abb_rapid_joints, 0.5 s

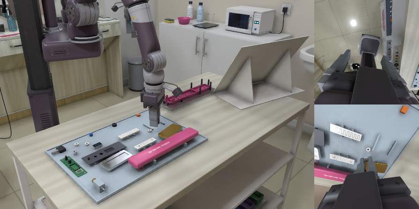R joints 64 36 46 77 1 21 153, 235 -539 58, 1 -1 -100, 61 79 0, 12. L joints -16 9 18 126 0 27 16, 333 107 235, 0 0 -100, 0 -100 0, 94. Torso joints 818. Base. Camera -70 -1414 572, 30 85 -43, 94 -34 0
T_ROB_R: MoveAbsJ [63.6,35.5,45.7,76.9,0.5,21.4,153.3], vmax, fine, tool0;
T_ROB_R: g_MoveTo 12.1;
T_ROB_L: MoveAbsJ [-16.3,9.3,17.7,125.6,0.0,27.4,16.3], vmax, fine, tool0;
T_ROB_L: g_MoveTo 94.0;
Set_torso [818.0];
Set_base [0.0,0.0,0.0];

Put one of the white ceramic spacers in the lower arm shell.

T_ROB_R: MoveAbsJ [62.8,23.9,48.2,87.5,0.2,20.5,138.7], vmax, fine, tool0;
T_ROB_R: g_MoveTo 0.0;
T_ROB_L: MoveAbsJ [-16.4,9.3,17.7,125.6,0.0,27.4,16.4], vmax, fine, tool0;
